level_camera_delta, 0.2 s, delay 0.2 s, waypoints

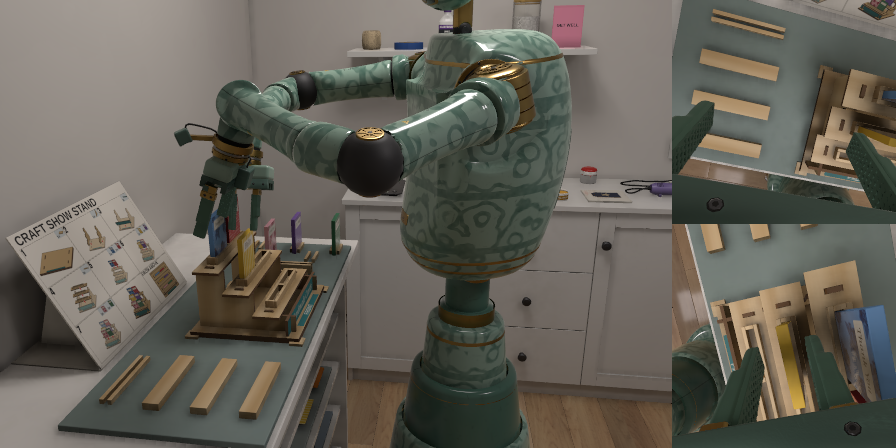R -199 401 1233, -6 95 -32, -98 -1 17, 35. L -225 338 1069, -33 94 5, 16 0 99, 108. Base. Camera 636, -1 31 95, 100 2 0

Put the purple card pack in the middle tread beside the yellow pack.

R505491533500499499500 L500500500
